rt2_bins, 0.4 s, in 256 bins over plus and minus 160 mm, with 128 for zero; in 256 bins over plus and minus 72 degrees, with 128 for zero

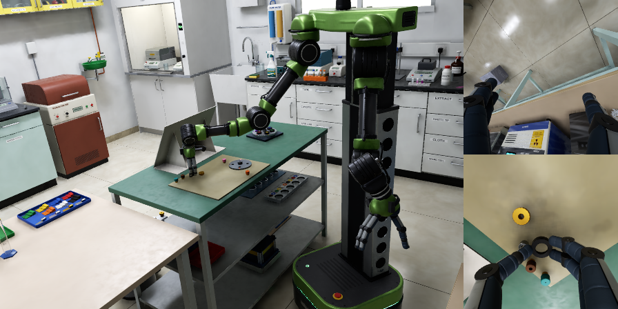R 657 -388 50, 0 0 -100, 15 99 0, 23, tips 0 -21 145, 12 21 146, -12 19 146. L 372 635 126, 25 28 -93, -95 23 -19, 126, tips 0 75 145, 12 -74 147, -12 -74 147. Base. Camera 1110 1389 848, -33 -87 -37, -92 39 -9

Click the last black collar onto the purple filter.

0 66 84 139 128 128 110 238 128 128 128 128 128 128 128 128 128 128 128 128 128 128 128 0 128 128 128 128 128 128 128 128 128 128 128 128
